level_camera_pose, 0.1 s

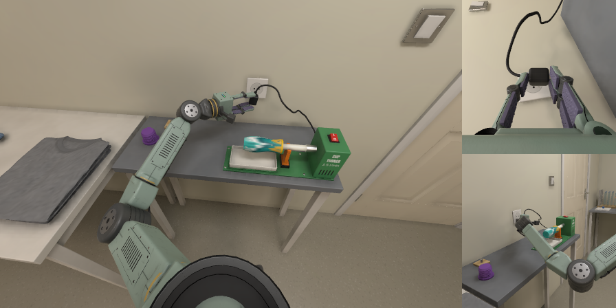R 69 364 633, 84 13 53, -17 99 3, 39. Base. Head -8 46. Camera 522, 0 72 69, 100 0 0
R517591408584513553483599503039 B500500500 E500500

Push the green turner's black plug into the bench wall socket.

R519589410587502548497600501030
